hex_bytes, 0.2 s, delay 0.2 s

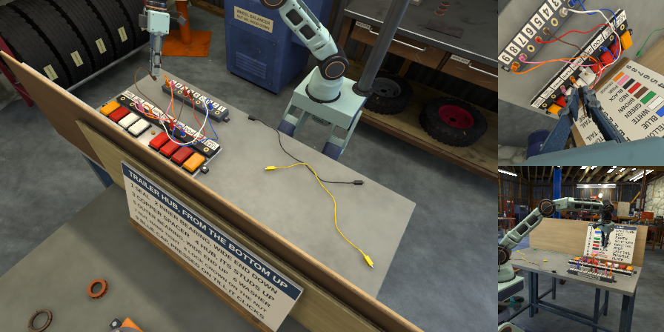R -307 626 859, -15 89 -42, 47 -31 -83, 11. Base. Camera 836, 2 81 59, 100 -3 0

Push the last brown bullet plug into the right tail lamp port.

76465091F83E744664FFF800800800
